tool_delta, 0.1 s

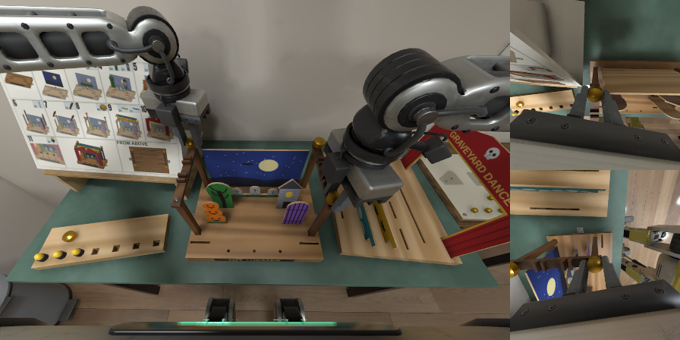R 149 308 175, 0 100 0, 16 0 -99, 26. L -151 306 325, 0 100 0, 97 0 -22, 26. Base. Head 0 52. Camera 526, 0 79 61, 100 0 0

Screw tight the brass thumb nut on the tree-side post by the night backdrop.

R500500500500500492510 L500500500500500533489 B500500500 E500500
